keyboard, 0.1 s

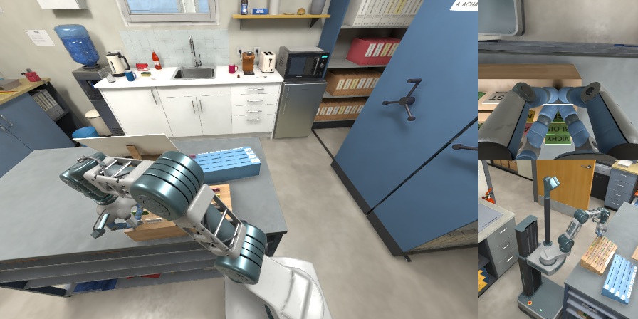R -389 577 267, 0 100 0, -79 0 61, 6, tips 0 -13 158, 13 0 158, 0 12 159, -13 0 158. Base. Camera 703, 0 70 71, 100 0 0

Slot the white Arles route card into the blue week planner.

> r3 x6 thumb 0 0 -1 index -1 0 -2 middle 0 -1 -2 ring 1 0 -2
